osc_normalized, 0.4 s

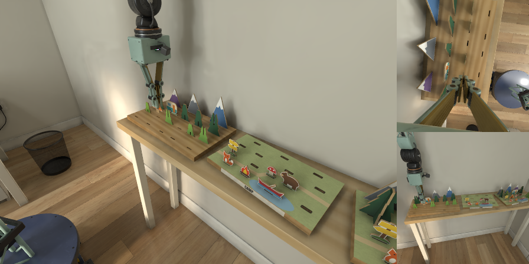R 525 458 850, 1 0 -100, -51 -86 -1, 2. Camera 844 -232 1184, -18 82 -54, 98 21 0

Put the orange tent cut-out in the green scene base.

[0.386, -0.222, 0.280, -0.002, -0.004, -0.013, 1.00]
